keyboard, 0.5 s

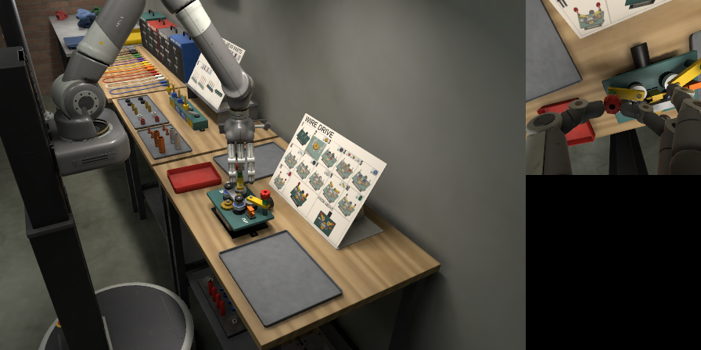R -71 712 1237, 0 100 0, 11 0 -99, 23, tips 0 -25 158, 30 94 176, 0 21 160, -30 95 176. Base. Camera 863, 0 52 85, 100 -1 0

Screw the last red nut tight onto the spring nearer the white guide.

> e47 x15
